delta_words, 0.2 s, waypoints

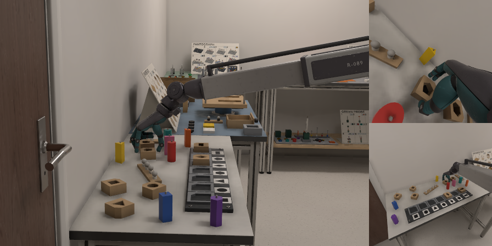R -126 469 1684, 0 100 0, -99 0 -12, 64, tips 16 8 122, 24 87 123, 6 86 123, -9 31 78, -18 32 70. Base. Camera 504, 0 22 98, 100 -2 0

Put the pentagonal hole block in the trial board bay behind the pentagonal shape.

R down 5 tipleft 1 close 11t500503500i500493500m500492500r500500499l500500500
